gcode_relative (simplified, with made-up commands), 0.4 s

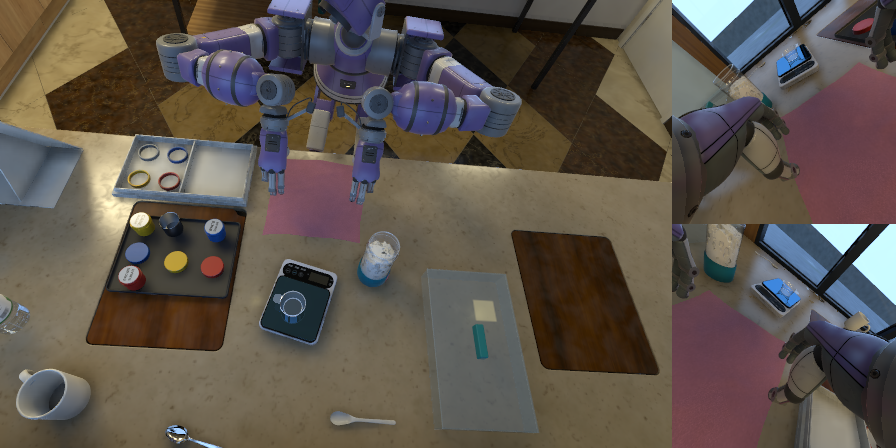R 519 -127 917, 1 0 -100, 100 7 1, 50, tips 15 13 124, 24 78 125, 6 79 125, -10 40 66. L 503 72 914, 0 0 -100, -100 -6 0, 50, tips 15 -14 124, 24 -78 125, 6 -79 125, -10 -40 66. Base. Camera 1078 26 1697, -51 1 -86, -14 99 9

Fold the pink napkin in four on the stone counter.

T1 G91 G1 X-1.7 Y1.4 Z-19.5 A0.0 B0.0 C0.0 S47.5
T1 M100 (thumb) 0.0 0.5 0.0
T1 M100 (index) 0.1 1.0 0.0
T1 M100 (middle) 0.0 -0.3 -0.2
T1 M100 (ring) 0.0 0.0 0.3
T2 G91 G1 X0.4 Y0.3 Z-17.3 A0.0 B0.0 C0.0 S47.5
T2 M100 (thumb) 0.0 -0.7 0.0
T2 M100 (index) 0.1 -1.0 0.0
T2 M100 (middle) 1.0 0.3 0.0
T2 M100 (ring) 0.0 0.0 0.6
